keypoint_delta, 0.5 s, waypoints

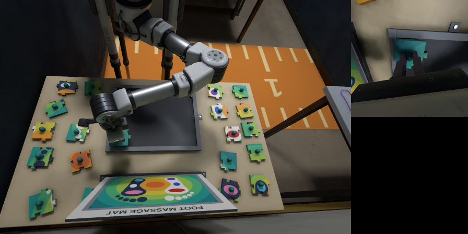R -142 658 228, -1 100 1, -33 -1 95, 16. Base. Camera 711, 11 89 43, 99 -12 0

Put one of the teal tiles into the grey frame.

R501509503494499514504500484 B500500500
